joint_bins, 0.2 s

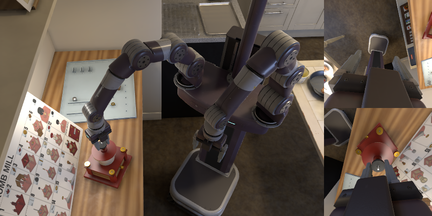R joints 23 38 24 76 0 42 -96, 492 -368 222, 1 0 -100, 96 -29 1, 38. L joints -25 7 16 117 0 40 25, 346 56 336, 0 0 -100, 0 -100 0, 94. Torso joints 880. Base. Camera 906 199 1292, -53 -33 -78, -53 85 0

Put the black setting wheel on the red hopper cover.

128 130 129 128 128 125 128 4 128 128 128 128 128 128 128 255 128 128 128 128
